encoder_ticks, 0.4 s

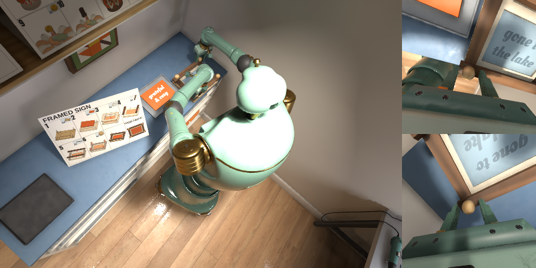R joints 71 20 -62 33 90 -96 -141, 619 -299 836, 0 -1 -100, 0 100 -1, 46. L joints 59 -15 -75 61 84 -111 127, 413 -134 837, -1 -1 -100, 34 -94 0, 46. Torso joints 349. Base. Camera -36 485 1986, 18 -39 -90, -54 -80 24
2854,2273,1337,2428,3076,961,448,46,2724,1875,1190,2741,3003,780,3490,46,349,0,0,2048

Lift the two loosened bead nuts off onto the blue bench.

2856,2268,1342,2418,3076,955,497,46,2723,1876,1187,2743,2999,784,3441,46,349,0,0,2048
